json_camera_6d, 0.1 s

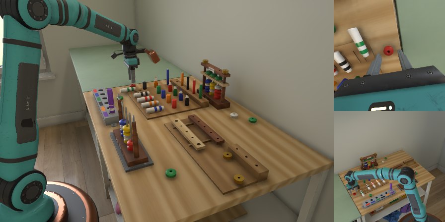R -192 -176 1354, 1 89 45, -38 -41 83, 46. Base. Camera 1258, -1 -89 -45
{"arm": {"position": [-0.192, -0.176, 1.354], "rotation": [-0.926, 0.179, -0.332, -0.377, -0.410, 0.831], "gripper": 0.046}, "base": [0.000, 0.000, 0.000]}

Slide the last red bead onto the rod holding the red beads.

{"arm": {"position": [-0.190, -0.176, 1.353], "rotation": [-0.926, 0.179, -0.332, -0.377, -0.411, 0.830], "gripper": 0.046}, "base": [0.000, 0.000, 0.000]}
